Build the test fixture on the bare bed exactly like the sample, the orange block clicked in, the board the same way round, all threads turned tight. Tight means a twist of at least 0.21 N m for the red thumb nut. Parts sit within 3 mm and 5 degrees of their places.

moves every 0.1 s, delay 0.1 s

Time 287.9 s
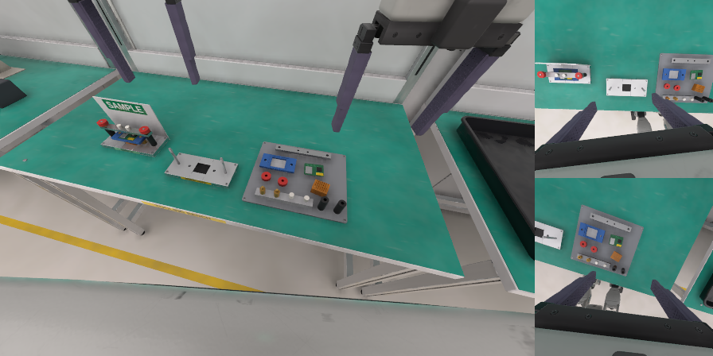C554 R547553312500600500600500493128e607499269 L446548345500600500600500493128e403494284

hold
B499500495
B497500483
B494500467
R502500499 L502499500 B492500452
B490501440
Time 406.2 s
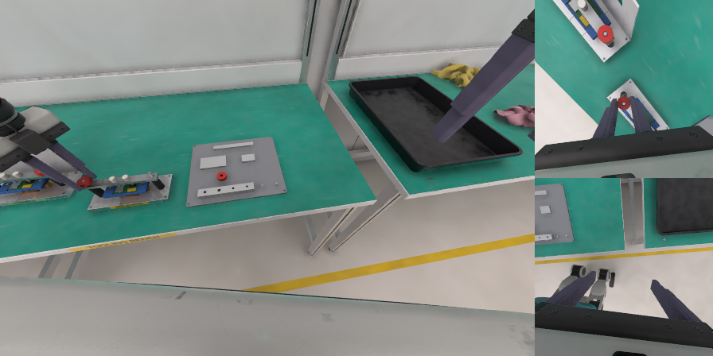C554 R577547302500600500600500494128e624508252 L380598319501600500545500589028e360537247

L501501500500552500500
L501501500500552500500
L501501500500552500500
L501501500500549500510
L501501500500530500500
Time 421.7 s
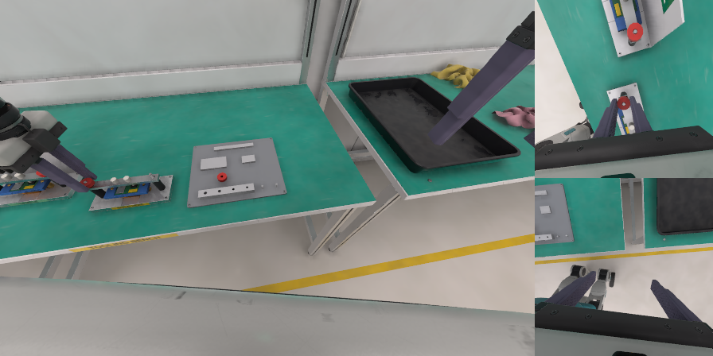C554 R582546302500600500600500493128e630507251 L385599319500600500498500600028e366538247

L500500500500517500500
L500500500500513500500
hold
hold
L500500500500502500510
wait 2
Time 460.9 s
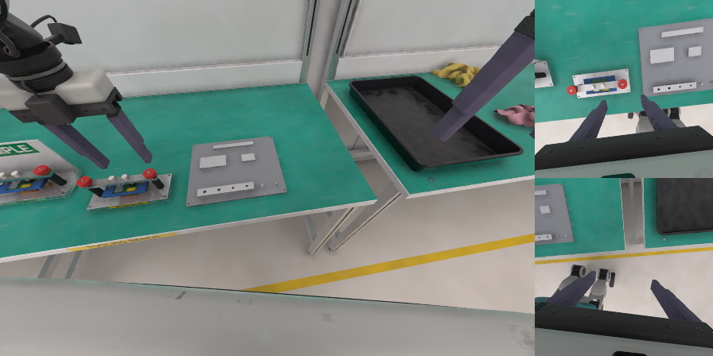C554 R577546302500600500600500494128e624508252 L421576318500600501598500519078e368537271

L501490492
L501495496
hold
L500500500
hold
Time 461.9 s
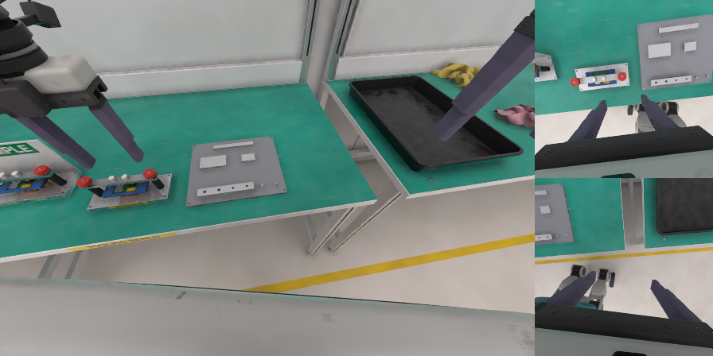C554 R577546302500600500600500494128e624508252 L421571313500600500598500519080e368534270

hold
hold
hold
hold
hold
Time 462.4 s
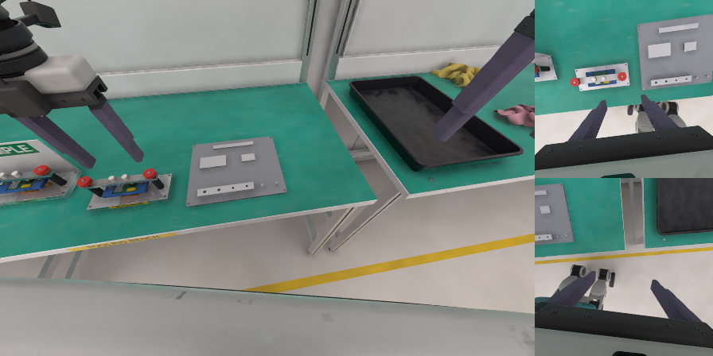C554 R577546302500600500600500494128e624508252 L421571313500600500598500519080e368534270

done
